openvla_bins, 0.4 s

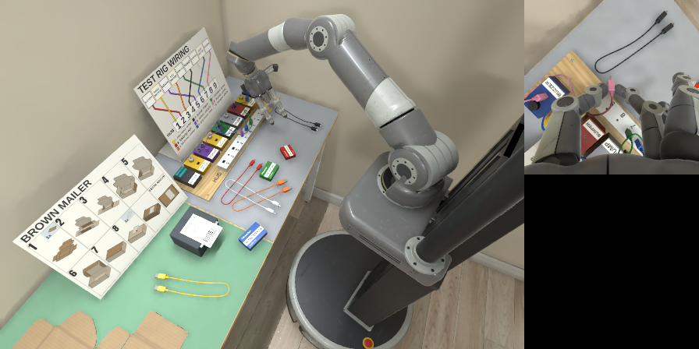R 31 -314 1309, 40 41 82, 32 77 -55, 7, tips 0 -17 176, 30 107 171, 0 13 179, -30 101 173. Base. Camera 1777, 0 -58 -82

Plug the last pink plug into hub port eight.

111 126 94 91 63 200 0 128 139 122 128 122 131 128 113 117 128 123 131 128 128 128
